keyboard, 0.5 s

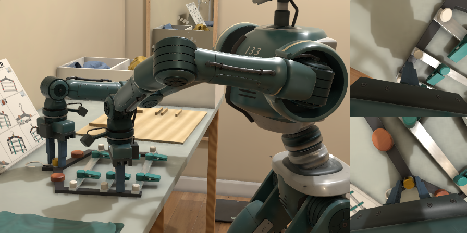R -325 529 1545, 0 100 0, 78 0 -63, 36. L -130 534 1365, 0 100 0, -21 0 98, 0. Base. Camera 556, 0 25 97, 100 -2 0

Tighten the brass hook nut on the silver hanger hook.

R> r3 q30
